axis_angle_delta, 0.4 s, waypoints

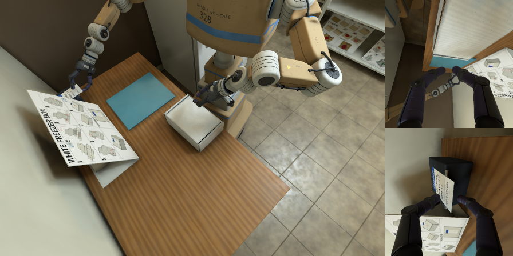R 658 -510 899, 87 1 -50, -50 9 -86, 34, tips 0 -26 146, 0 25 147. L 434 105 986, 13 -69 -71, 98 18 0, 12, tips 0 15 146, 0 -14 147. Base. Camera 780 378 1574, -33 -32 -89, -57 82 -8

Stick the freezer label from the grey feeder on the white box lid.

right position: 0.1 0.0 0.0; rotation: -0.35 -0.18 -0.92 0.2; gripper: 2.3; thumb: 0.0 0.6 0.0; index: 0.0 -0.6 0.0
left position: 0.0 0.0 0.0; rotation: -0.95 0.24 -0.21 0.1; gripper: 1.2; index: 0.0 0.0 0.1
base: 0.0 0.0 0.0
